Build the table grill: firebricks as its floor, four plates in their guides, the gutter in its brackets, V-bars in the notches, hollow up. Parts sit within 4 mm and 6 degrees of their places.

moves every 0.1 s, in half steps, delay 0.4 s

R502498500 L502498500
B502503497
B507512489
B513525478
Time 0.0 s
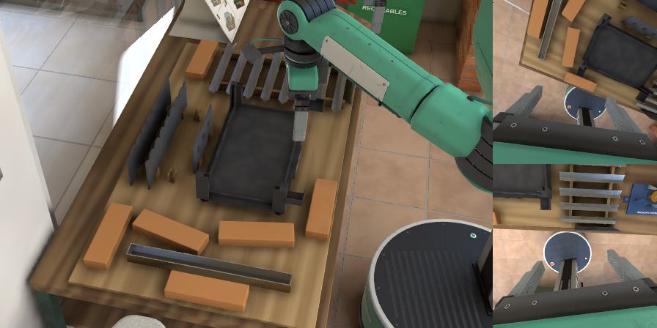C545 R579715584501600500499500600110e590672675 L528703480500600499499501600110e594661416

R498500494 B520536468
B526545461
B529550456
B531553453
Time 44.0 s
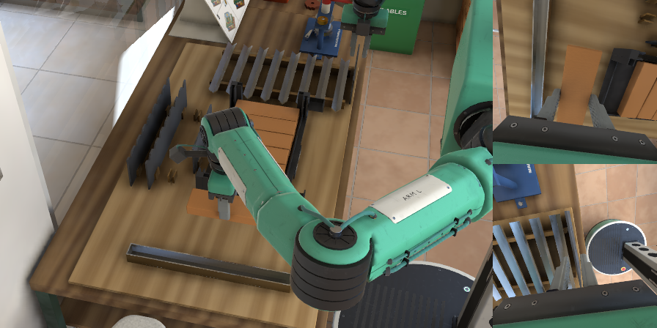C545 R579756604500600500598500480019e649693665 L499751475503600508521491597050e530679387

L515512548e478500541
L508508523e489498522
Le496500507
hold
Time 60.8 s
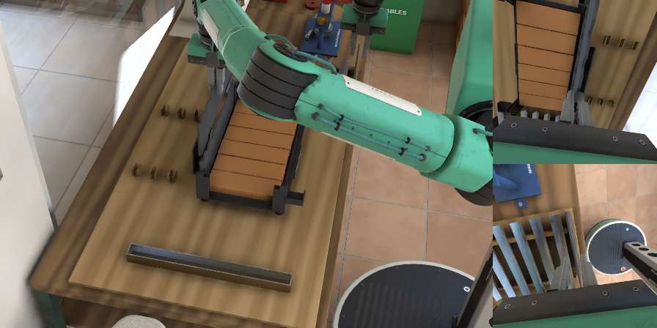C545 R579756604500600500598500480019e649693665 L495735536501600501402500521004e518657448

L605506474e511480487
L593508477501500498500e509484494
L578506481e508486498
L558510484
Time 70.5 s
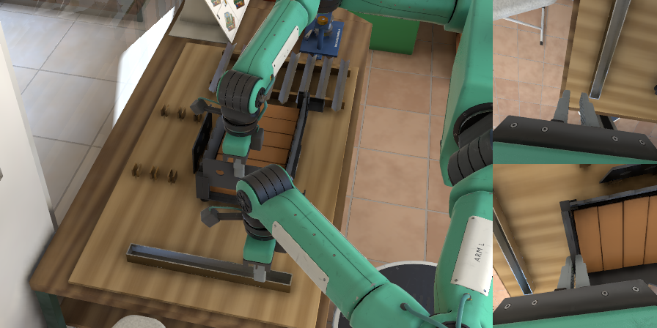C545 R503756493501600501521499598004e546688574 L513751427501600500521500598018e570694354

hold
R502498501
hold
R502500501500500500514
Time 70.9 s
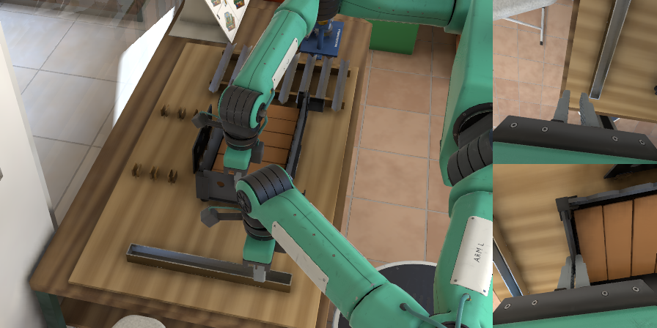C545 R503762492500600501521499598004e546692574 L513751427501600500521500598018e570694354

hold
hold
hold
R502494501 L501500504498502501497
R502472501 L485510514
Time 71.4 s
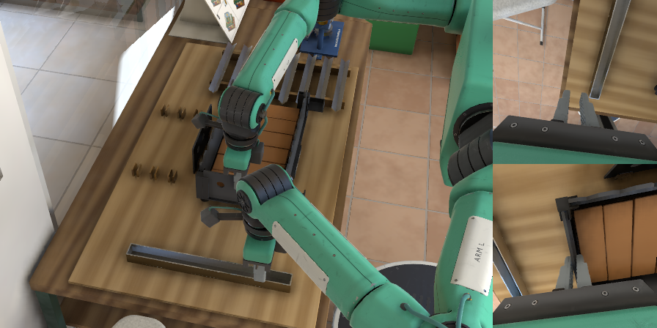C545 R503762492501600501521499598018e546692574 L513751427501600500521500598018e570694354

R503448503498502501500 L467524530501500502500
R500442508498506501500 L446538546
R496448516500514500503 L434546555
R489466528500524500500 L429552559
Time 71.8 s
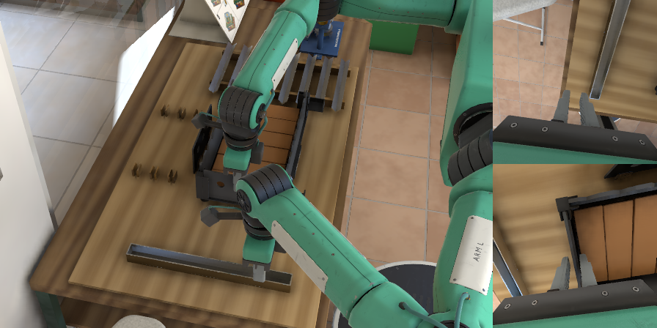C545 R503758492500600501521499598018e546691574 L511753429501600499522501598015e567693355

R485484535500532500500 L431552558
R486494539500536500500 L441542549
R486496539500538500500 L456530537
R486496541500538500500 L479514520
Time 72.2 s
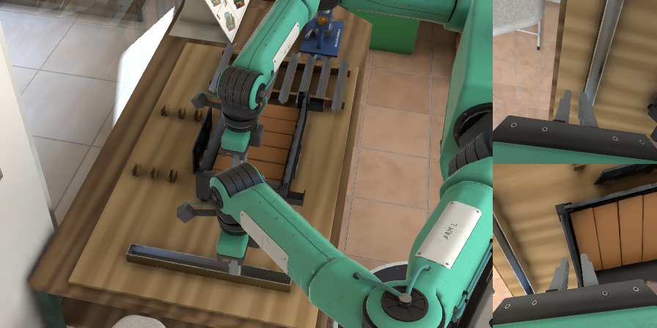C545 R501750497500600500534500594021e547685577 L496764440501600499521501598015e550686365

R486494539500538500500e505492519
R486494539500538500500
R486494539500538500500
R484498542500538500500
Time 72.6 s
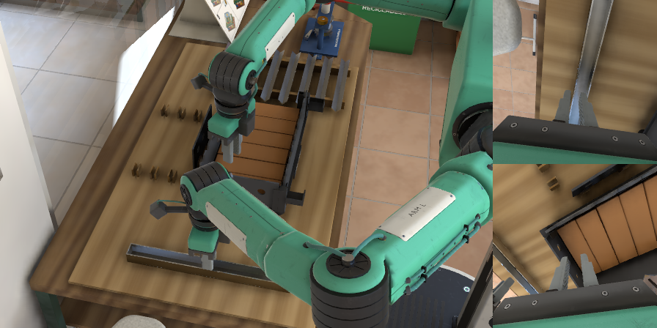C545 R498749504501600500556499583021e547684582 L488770447501600499521501598015e539686375

R482498542500538500500 L501498502
R484498540500538500500
R484498540501538502500
R484498542501536502500
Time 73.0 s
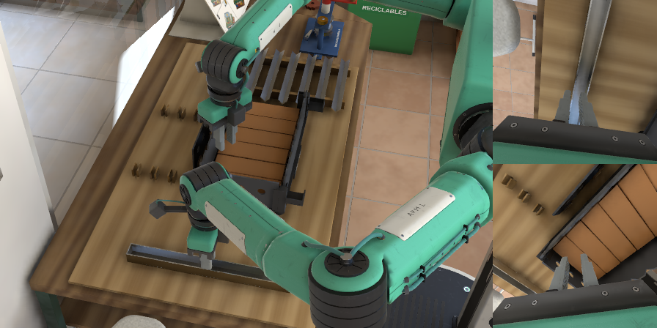C545 R493749513501600500580499560021e549683587 L488770447500600500521500598015e539686374

R484498542500536500500
R484498542500538500500
R484498540500538500500
R484498540500538500500
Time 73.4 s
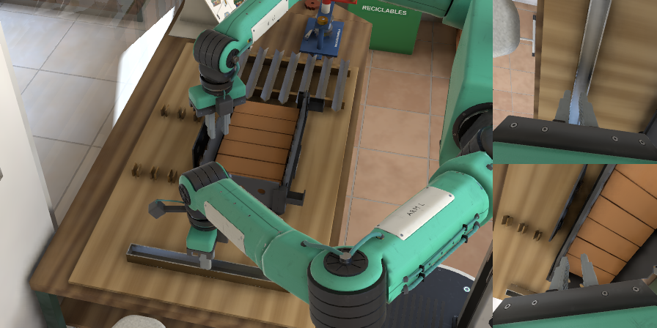C545 R489749522501600500594499535021e550682591 L488770447500600500521500598015e539686374

R484500542501538502500
R484510542501536502500
R484520540500536500500
R487530535500530500500
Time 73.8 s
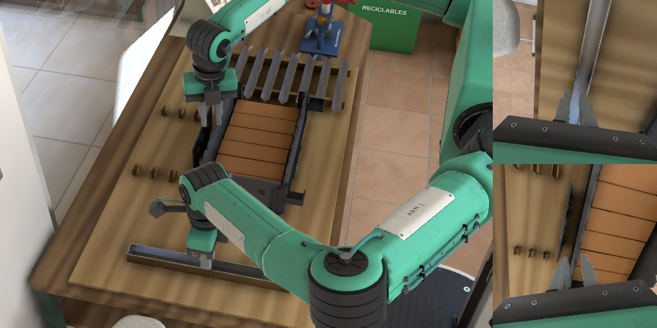C545 R485749531501600500600499507021e551683595 L488770447500600500521500598015e539686374

R492532525500522500500
R497520513500512500500
R501506504
R502498501501500502500
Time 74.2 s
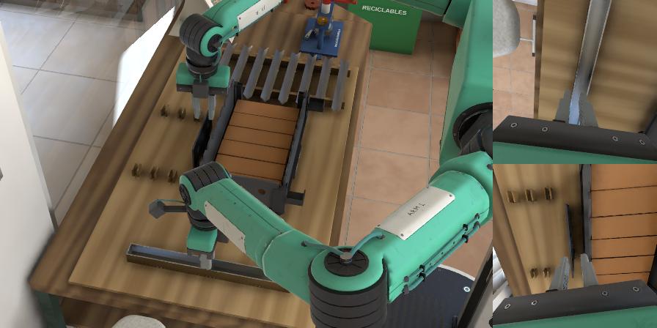C545 R482753538501600500599499485021e552685598 L488770447500600500521500598015e539686374

hold
R502500501
R502514501
R502530499
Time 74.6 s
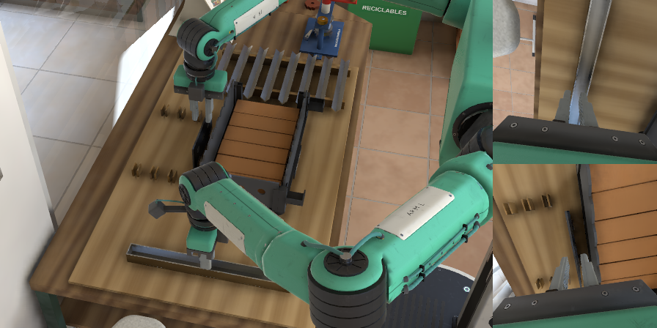C545 R481756539500600500598500479021e552686598 L488770447500600500521500598015e540686374

R502536499
R502534501
R502534501
R502530501
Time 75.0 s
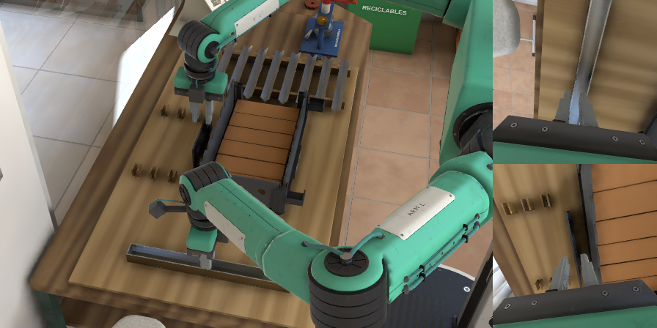C545 R481761539500600500598500479021e551688598 L488770447500600500521500598015e540686374

R502518501
R502504501500502500500e498500492
hold
hold
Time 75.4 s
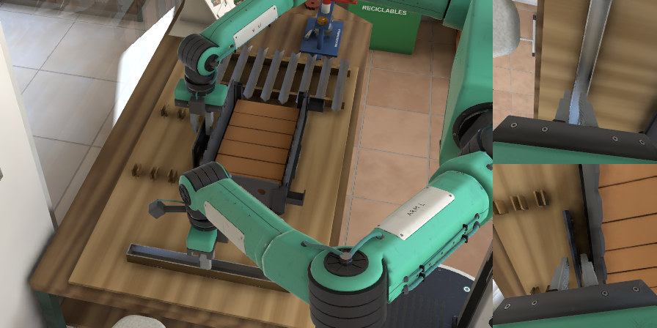C545 R481768539500600500598500479021e551692597 L488770447500600500521500598015e540686374

hold
R503498503500500500479
hold
hold
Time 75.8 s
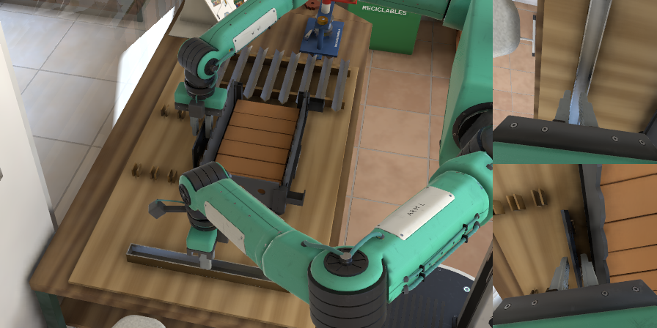C545 R481768539500600500598500479021e551692597 L488770447500600500521500598015e539686374

hold
R502484501
R502460501
R504430501500498500500
R509408502498494501500
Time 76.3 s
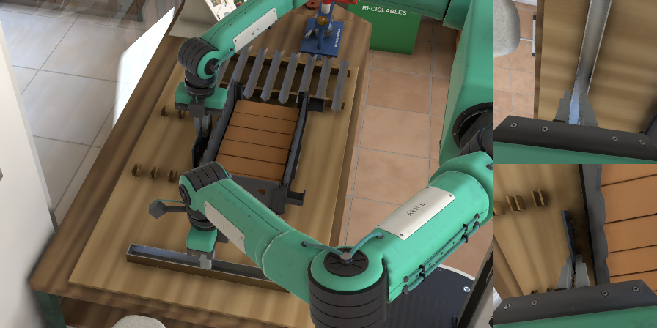C545 R481768539501600501598500479004e551692597 L488770447500600500521500598015e540686374

R515398508498490501500
R519394516500484500500
R524408520500476500500
R530432525498468501500
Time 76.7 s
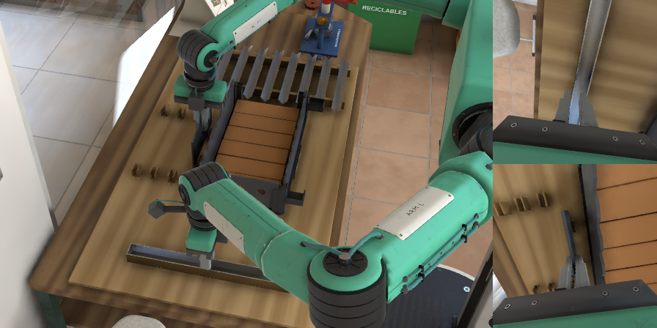C545 R481758539501600501598499480004e552685599 L488770447500600500521500598015e540686374

R534460528498464501500
R537482529498464501500
R536494527498462499500
R536496527498462499500
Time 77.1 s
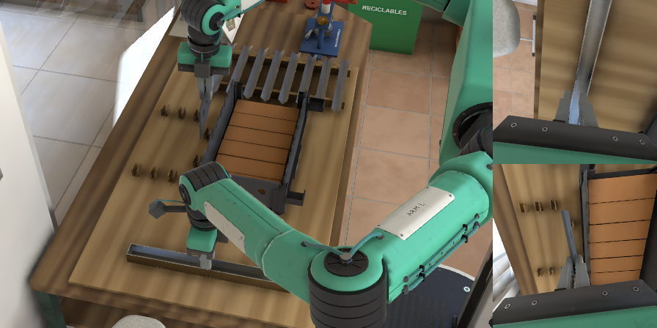C545 R485738542500600500600500495004e556676605 L488770447500600500521500598015e540686374

R536494527498462501500e520500534
R537494529498462501500e522498536
R537494529499464498500
R536494527499464498500
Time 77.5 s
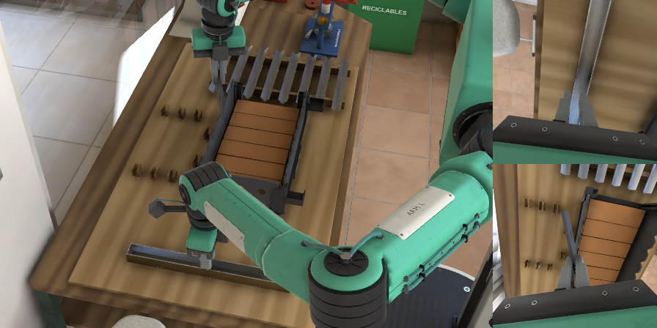C545 R493735549501600498596500526004e561676614 L488770447500600500521500598015e540686374

R536496527498462499500
R537496529498462499500
R539494529499462498500
R539494529499462498500
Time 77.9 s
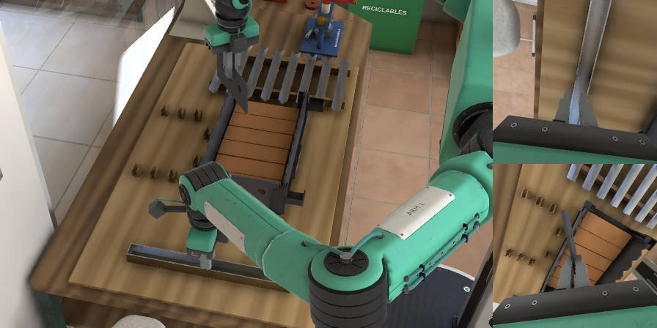C545 R500735555502600498587499549004e566676622 L488770447500600500521500598015e540686374

R536494527499464498500
R534496528499464498500
R537496529499462498500
R537496529498462499500
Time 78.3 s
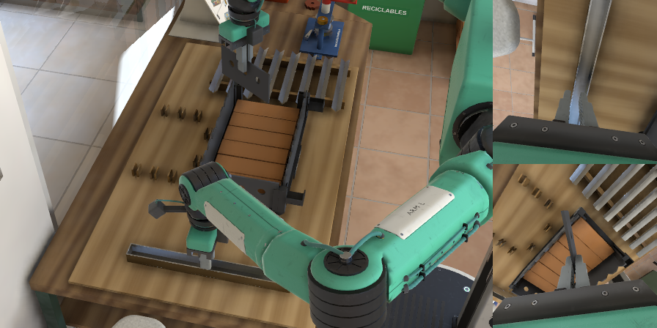C545 R507734560504600497569499572004e571677629 L488770447500600500521500598015e540686374

R534498528498466501500e523504523
R531502523500470500500e519500518
R526514518499476498500
R521534517499480498500
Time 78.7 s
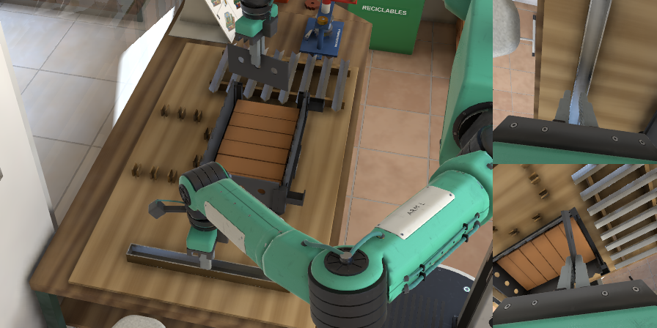C545 R516734567506600498543500590004e577679636 L488770447500600500521500598015e540686374

R516536512500486500500
R508518506500494500500
hold
hold
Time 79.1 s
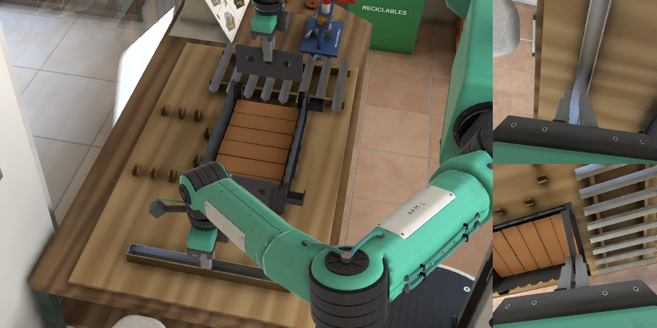C545 R521738571507600498524500597004e581681640 L488770447500600500521500598015e540686374

hold
hold
hold
hold
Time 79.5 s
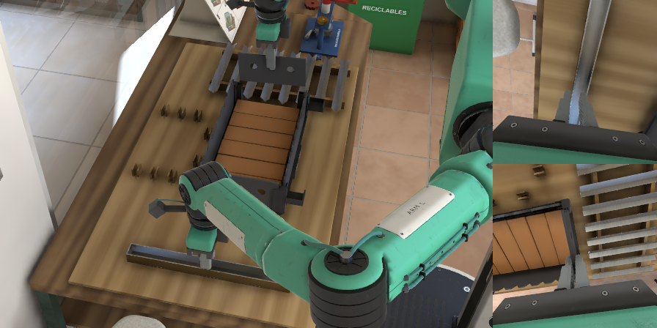C545 R522741572507600498521500598004e581683641 L488770447500600500521500598015e540686374

hold
R502506499500498500500 L499516498
R499516498 L499536496
R498520499 L499544498
R496514501 L500538500
R499508502501500502500 L502522499500500500500
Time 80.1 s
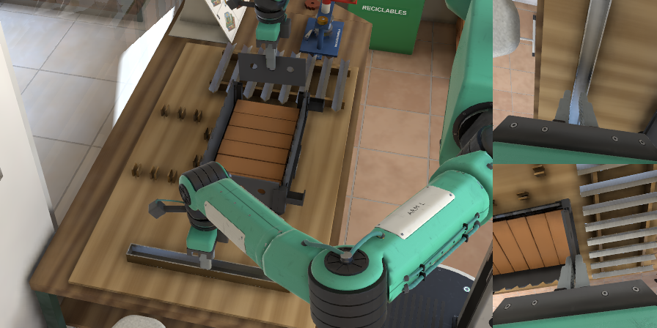C545 R522742572507600499521500598004e581683641 L488771447500600500521500598015e539686375

R502504501501500504500 L504506501500500500485
R504504501502500506500 L504498501
R504506501502500506500
R504508501502500506500
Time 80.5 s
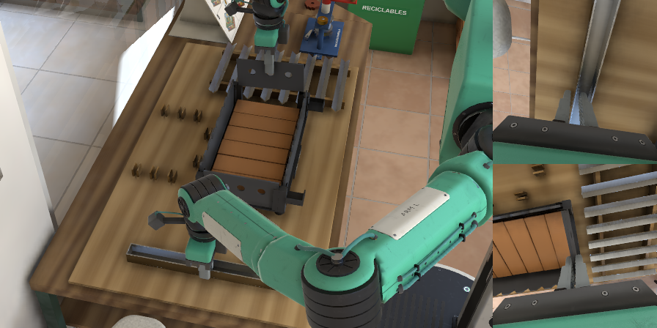C545 R520746572507600499521500598004e580685640 L487779446500600500521500598015e538689376

R504510501502500506500
R504522501
R504534501501500502500
R504544499
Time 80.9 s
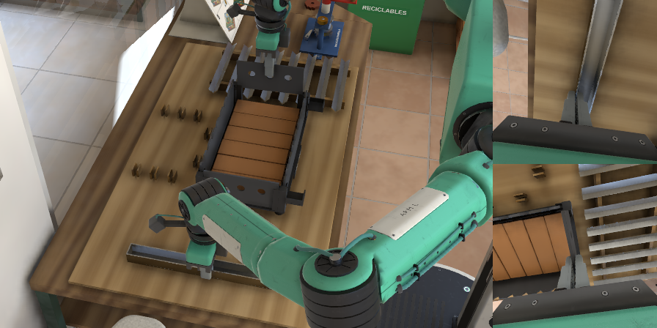C545 R521748572503600500521499598004e581686641 L488779446500600500522500598002e538689376

R504546499
R502538501e495514497
R502524501
R502508501
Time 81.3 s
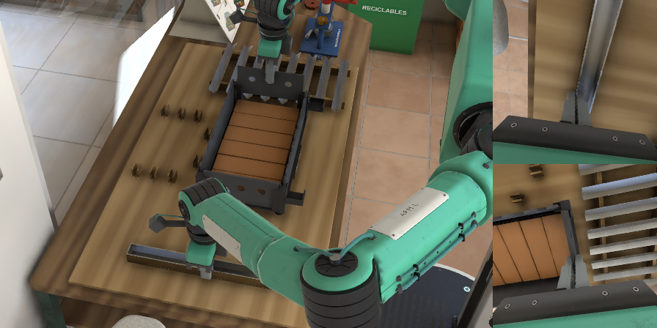C545 R521756572501600501521499598004e581689641 L488779446500600500522500598002e538689376

hold
hold
hold
hold
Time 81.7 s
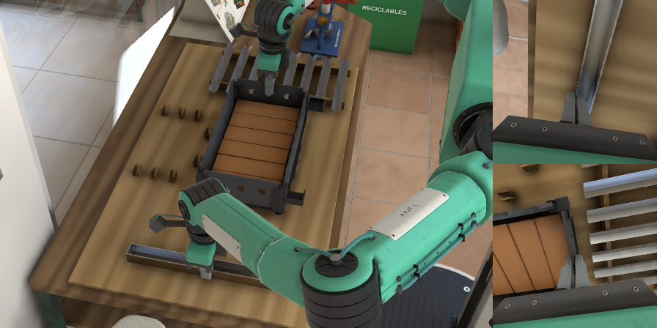C545 R521762572501600501521499598004e581691641 L488779446500600500522500598002e538689376

hold
L502496499
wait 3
R504502499500500500514
hold
hold
R502498501
R502484501 L503484503500498500500
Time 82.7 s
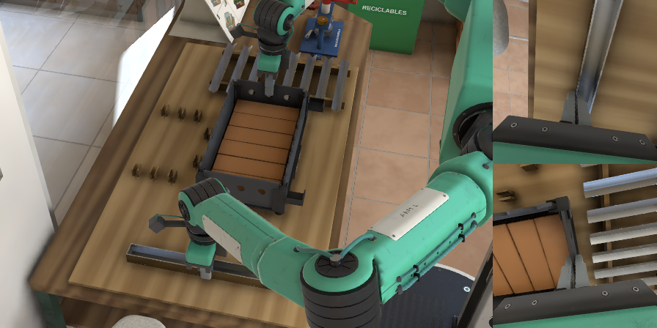C545 R521762572501600501520499598009e581692641 L488779446500600500522500598002e538689376

R502458501 L506462507500496500500e497484505
R503442503498504501500 L516440523500488500500e501476502
R506442509498508501500 L532426541500478500500e496476507
R509458516500518500500 L542422555500472500500e492472515
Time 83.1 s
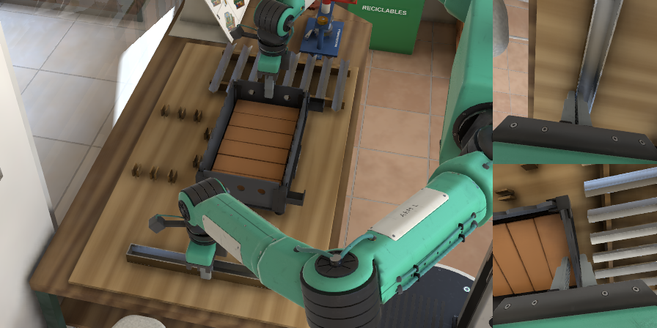C545 R521761572501600501521499598018e581691641 L488779446501600499521501598002e538689376

R506480523501528502500 L546422564500468500500e485466523
R507496527500534500500 L549426566500466500500e483468527
R510498528500538500500 L549426566500466500500e481464530
R510500528500538500500 L542434557500470500500e483466529
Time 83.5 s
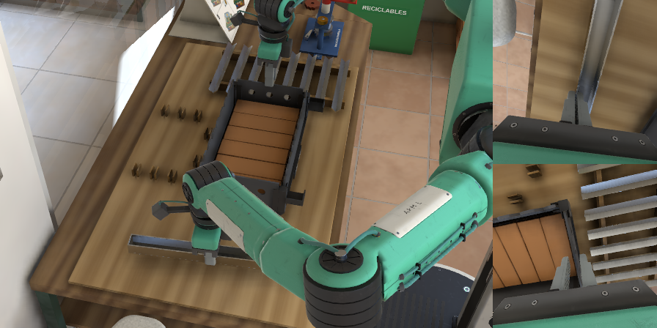C545 R522751573500600500525500597018e583686643 L492767452501600499509501600002e538684377

R510500528500538500500 L535446546500476500500e484472527
R510500528500538500500 L531464539502480499500e486482525
R510500528500538500500 L529480538502480499500e484484527
R510500528500538500500 L532490543500476500500e480484532
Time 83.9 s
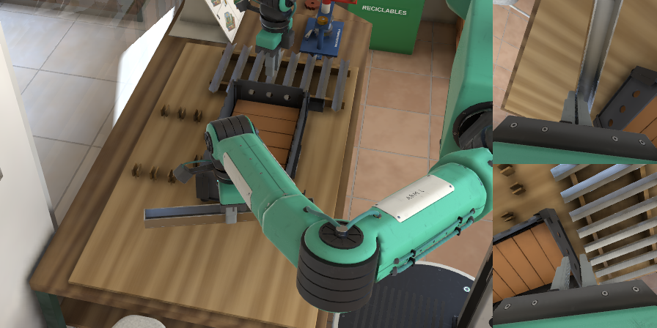C545 R523750578500600500549500587018e587686646 L501752466501600499483501599002e534676382

R508500529500538500500 L542492555500470500500e474482542
R508498529500538500500 L548494562501466502500e471480553
R510498528501538502500 L550496563501466502500e471480560
R510500528501538502500 L548496564502466499500e472480564
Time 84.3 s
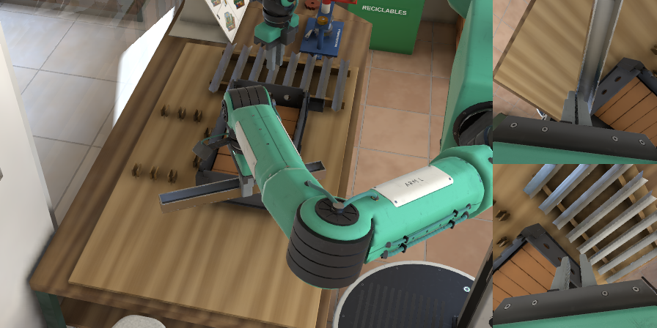C545 R524750584501600500572499569018e591686649 L508746474501600499466501594002e531672388

R510500528500538500500 L548496564502464499500e473480563
R508500529500538500500 L548496562500464500500e475480567
R507498527500538500500 L550494561500464500500e478480570
R509498527500536500500 L550494561502466499500e482478571
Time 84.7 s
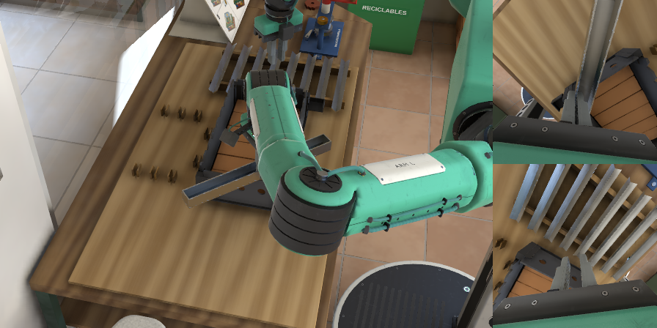C545 R526750591500600500589500546018e596686652 L517746487500600499443501582002e525667400

R509500527500536500500 L548496562502466501500e483482575
R509500527500538500500 L548496562501464502500e484484579
R509498527500538500500 L550496561500464500500e488482580
R509498525500534500500 L547496560502466499500
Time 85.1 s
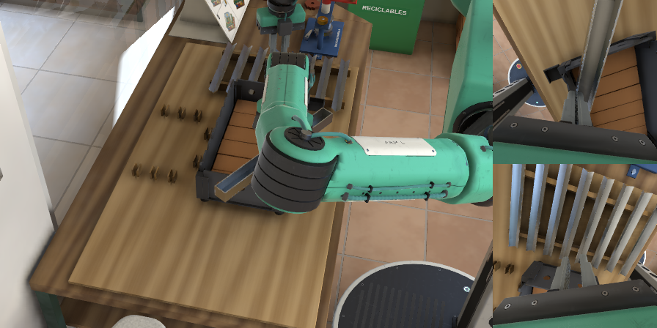C545 R527751598500600500599500515018e600686654 L529746503501600499421502561002e520662415

R507498519500528500500 L544494556500468500500
R505498511502518499500 L538500548500472500500
R503498503 L528508534500480500500
L517520516502488501500
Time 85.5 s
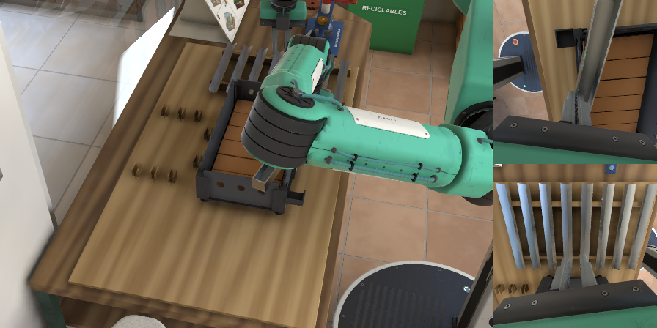C545 R529751603501600500600499490018e605686656 L538746515501600499409501540002e518658432

R501498496 L507532504
L504530499
L501514498500500500500
hold
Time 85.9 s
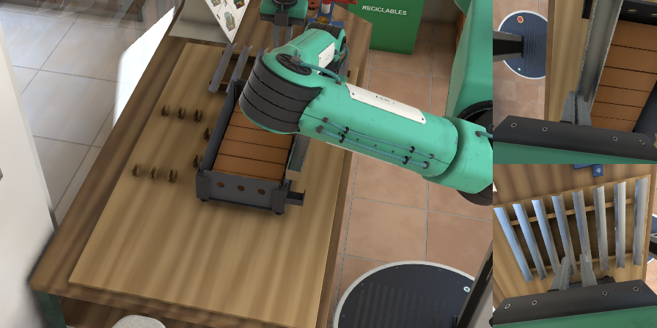C545 R529751606501600500598499479018e606686656 L545748524501600499403501523002e517658443

hold
hold
hold
hold
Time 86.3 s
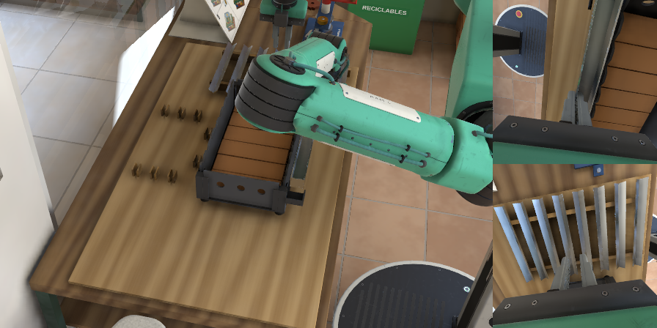C545 R529751605501600500598499480018e606686656 L545753525501600499402501521002e516660445

R500498494 L501496496
hold
L501496496
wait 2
L499506496
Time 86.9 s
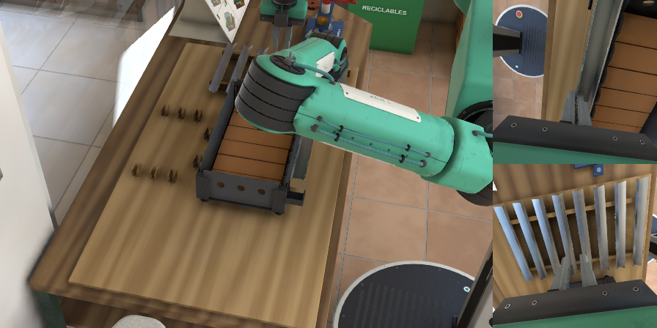C545 R529751605501600500598499480018e605686656 L545753525501600499402501521002e516660445

L497516495499500502500e498506507
L497524495e496510509
L499524498e494514510
L501522498e494516508
L501518498e496512507
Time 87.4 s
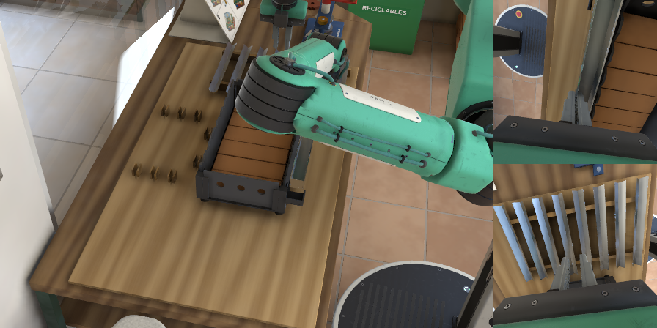C545 R529751605501600500598499480018e605686656 L545755524501600499402501521002e516661445

L501516498e495514503
L501514498e497512505
L501508498e499504504
hold
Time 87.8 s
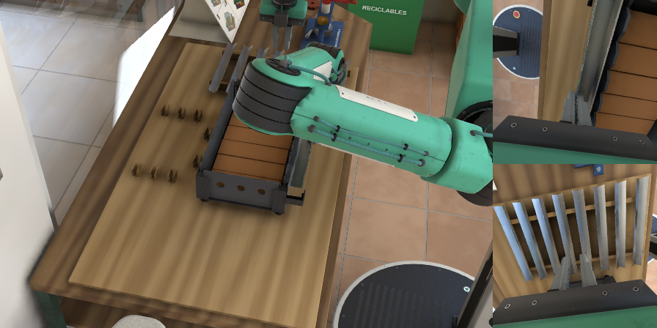C545 R529751605501600500598499480018e605686656 L544761524500600499402501522002e515664447

hold
hold
L501500498500500500511
hold
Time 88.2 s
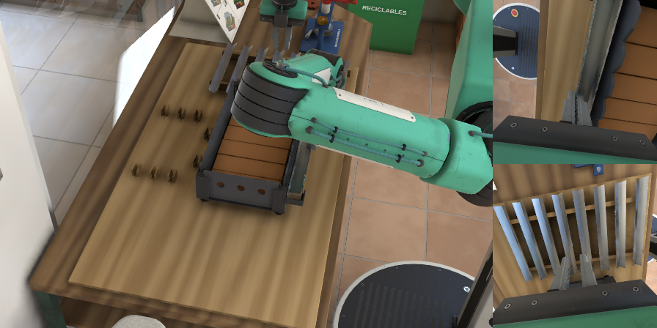C545 R529751605501600500598499480018e605686656 L544764524500600499402500522002e514665448

hold
hold
R507500496500500500518 L501486498
R517504495 L501460498
R526506495 L502440493
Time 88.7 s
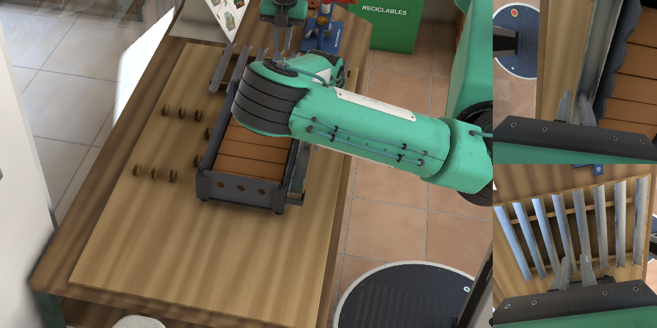C545 R529751605501600500598499480018e605686656 L544764524500600499402500521013e514665448

R528506495 L501432487
R531510494 L496444468500500500540
R539514492 L487468445500500500540e509488433
R544518488 L481488422500500500540e512496414
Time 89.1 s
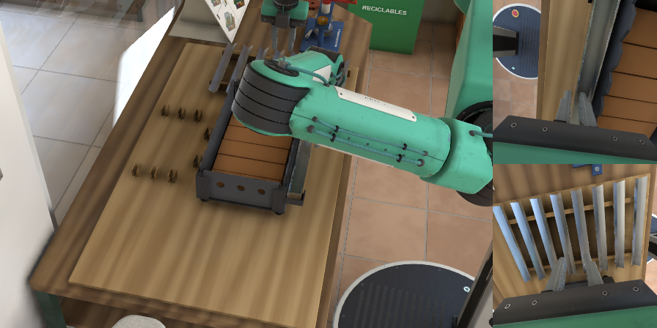C545 R532752604501600500598499480036e607687657 L544757524500600499402500521013e516661445

R547518489 L480494404499500498537e517504394
R547518491 L478496394e524512380
R549516491500502500500 L473498391500500500500e531518378
R549518491 L471498394e540522379
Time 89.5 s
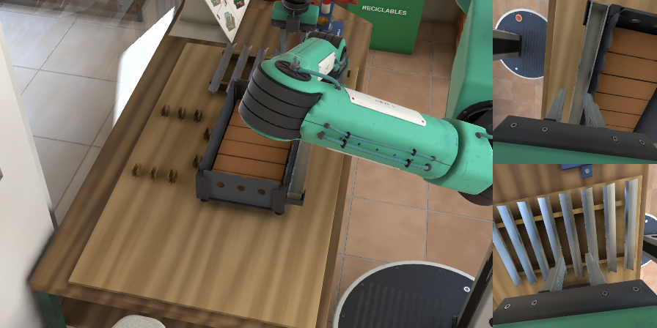C545 R539755603501600500598499480036e612689659 L542749516500600499402500521054e518658431

R547518491 L472500396e547528384
R547518491 L472502396e554534386
R547518491 L471502394e562540390
R547518491 L471504394
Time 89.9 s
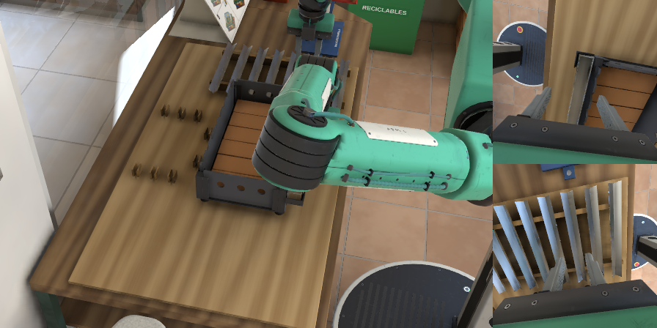C545 R549759602501600500598500479036e619691662 L536748493501600500402501521080e525661404

R548518493 L471506394e572570400
R544516494 L471506394
R534512495 L471506394
R528510495 L473504406
